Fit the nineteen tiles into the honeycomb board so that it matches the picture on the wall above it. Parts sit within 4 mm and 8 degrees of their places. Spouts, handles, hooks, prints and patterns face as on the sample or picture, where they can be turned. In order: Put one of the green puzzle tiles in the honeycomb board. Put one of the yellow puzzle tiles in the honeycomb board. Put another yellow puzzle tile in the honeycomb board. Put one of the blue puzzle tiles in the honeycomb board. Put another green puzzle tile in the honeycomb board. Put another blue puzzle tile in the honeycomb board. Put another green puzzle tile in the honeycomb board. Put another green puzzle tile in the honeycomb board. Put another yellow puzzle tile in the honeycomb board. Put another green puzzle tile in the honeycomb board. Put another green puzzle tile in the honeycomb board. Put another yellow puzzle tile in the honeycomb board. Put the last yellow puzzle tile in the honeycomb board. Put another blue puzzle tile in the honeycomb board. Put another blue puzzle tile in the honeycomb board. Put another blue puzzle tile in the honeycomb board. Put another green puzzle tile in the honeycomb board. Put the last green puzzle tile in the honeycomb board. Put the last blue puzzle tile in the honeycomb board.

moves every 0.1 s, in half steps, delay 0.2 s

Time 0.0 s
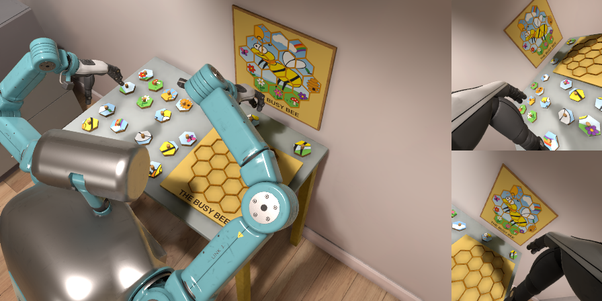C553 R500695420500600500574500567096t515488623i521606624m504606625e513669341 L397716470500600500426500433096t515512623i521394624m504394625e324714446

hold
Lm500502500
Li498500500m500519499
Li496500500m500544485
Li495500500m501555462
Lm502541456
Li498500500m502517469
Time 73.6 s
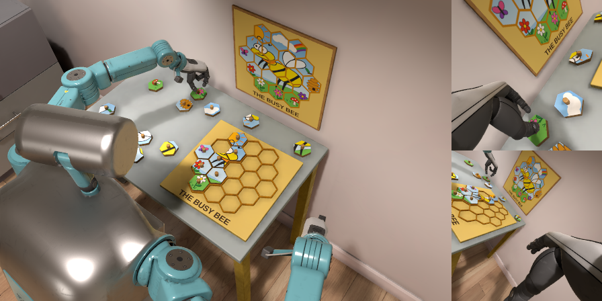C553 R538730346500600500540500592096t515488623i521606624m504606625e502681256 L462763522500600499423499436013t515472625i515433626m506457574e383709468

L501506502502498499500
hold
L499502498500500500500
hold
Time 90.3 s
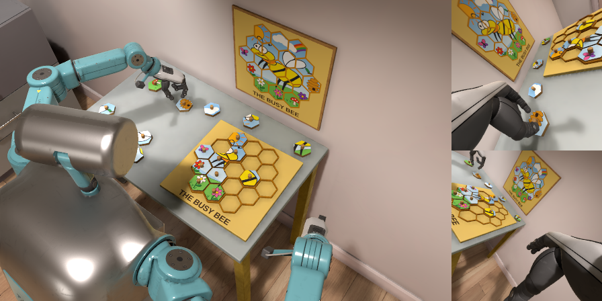C553 R538730346500600500540500592096t515488623i521606624m504606625e502680256 L440759510500600500403500475013t515473624i515434625m506457574e356706468

L420514604500468500500
L431520589501472502500e509502502
L444522571502478501500e513502503
L467518546502486499500
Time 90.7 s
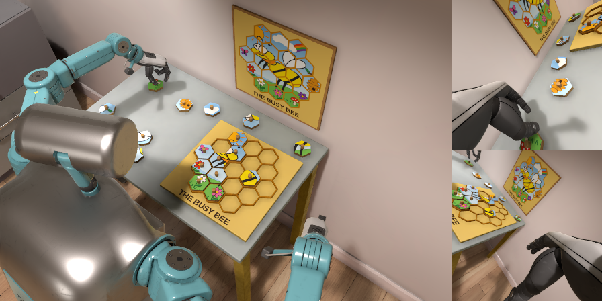C553 R538730346500600500540500592096t515488623i521606624m504606625e502681256 L422762533500600499412499452013t515473624i515434625m506457574e355707468

L483516521
L496512507
hold
hold
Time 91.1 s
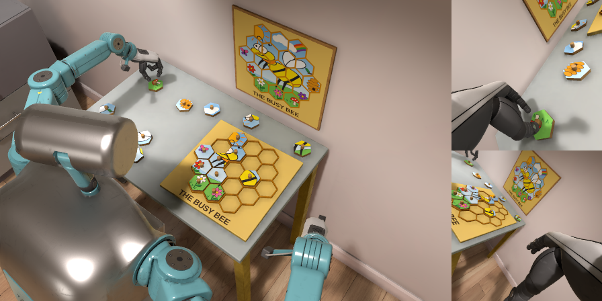C553 R538730346500600500540500592096t515488623i521606624m504606625e502680256 L418765537500600500414500448013t515473624i515434625m506457574e357709468

hold
hold
L500510500500498500500
L501520502t500498500i500501500
L501526502t500497500
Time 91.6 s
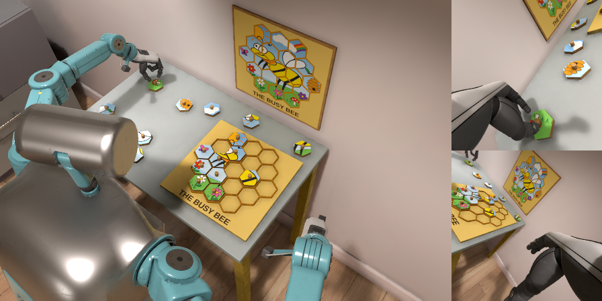C553 R538730346500600500540500592096t515488623i521606624m504606625e503680256 L418765537500600500415500448013t515473624i515434625m506457574e357709468

L500524500t500493499i500505499m500500498
L500522500t499500500i500500501m500500501
L500516500t500497499i500502500m499500500
Lt500500501i500500501m500500501
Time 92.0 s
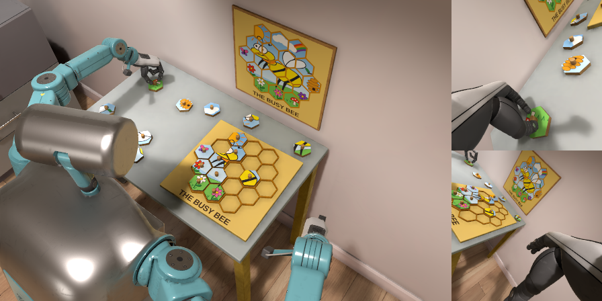C553 R538730346500600500540500592096t515488623i521606624m504606625e503680256 L418771538500600500415500448008t515469624i515435625m506457574e359711468

Lt500497500i500505500
L500500500t500497500i500505500
Lt500495500i500506500
Lt500501500i501506500
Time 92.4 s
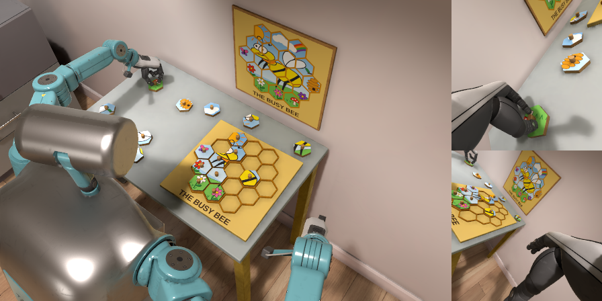C553 R538730346500600500540500592096t515488623i521606624m504606625e503680256 L418771537500600500415500448004t515467624i515439626m506457574e359712468

Lt500501500i501506500
Lt500497499i500503499
L500502500t501491498i501505498m500500499
Lt501486496i501508496m500500497
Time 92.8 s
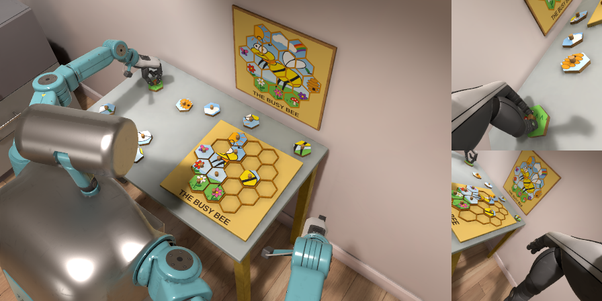C553 R538730346500600500540500592096t515488623i521606624m504606625e503680256 L418771538500600500415500448002t515467625i516443626m506457574e359712468

L500500500i501509496
L500490500i502510496m500500497
L500478500m500500497
L501462498500502500500m500500497
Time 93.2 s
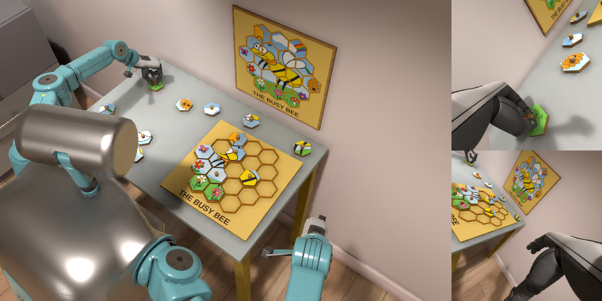C553 R538730346500600500540500592096t515488623i521606624m504606625e503680256 L418770537500600500415500448000t515465624i516443625m507456571e359712468

L506452490500504500500m500500497
L516450469500512500500
L529456445500522500500m500500497
L544470418500532500500e472482495
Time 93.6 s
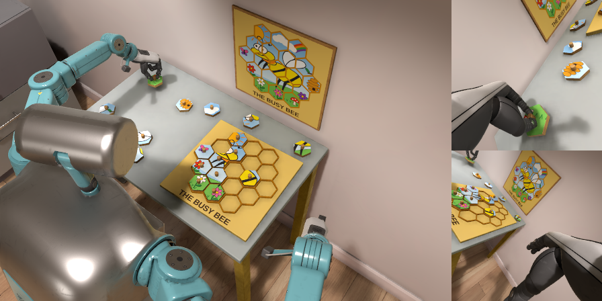C553 R538730346500600500540500592096t515488623i521606624m504606625e503680256 L421761533500600500412500453000t515465624i516443625m507456567e356708468

L556484398500540500500m500500497
L559494387500542500500
L560500385498544501500
L559502387498544501500t502489497m500499498
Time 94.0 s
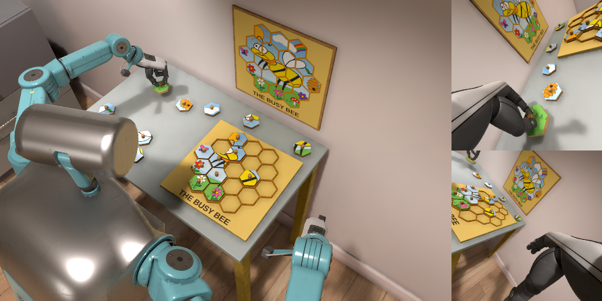C553 R538730346500600500540500592096t515488623i521606624m504606625e502681256 L431757515500600501403500476000t515465624i516443625m507456564e351706467

L561502386498544501500e518502504
L561500386498544501500e526500505
L563498386498546499500e535502507
L561500386498546499500e543506507
